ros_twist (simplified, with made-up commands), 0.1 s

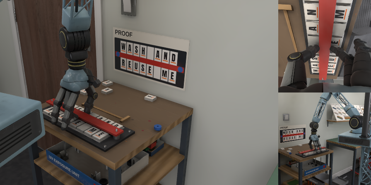R 549 53 48, 2 0 -100, -96 28 -2, 32, tips 0 -29 175, 30 99 175, 0 27 177, -30 95 176. Base. Camera -215 -483 524, 85 34 -40, 38 -92 2

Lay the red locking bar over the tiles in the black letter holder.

twist: {linear: {x: 0.000, y: 0.000, z: 0.000}, angular: {x: 0.00, y: 0.00, z: 0.00}}
gripper: {position: 0.017}
thumb: {thumb_x: 0.000, thumb_y: -0.036, thumb_z: 0.011}
index: {index_x: 0.000, index_y: 0.000, index_z: 0.000}
middle: {middle_x: 0.000, middle_y: 0.046, middle_z: 0.024}
ring: {ring_x: 0.000, ring_y: 0.000, ring_z: 0.000}
cmd_vel: {linear: {x: 0.000, y: 0.000}, angular: {z: 0.00}}
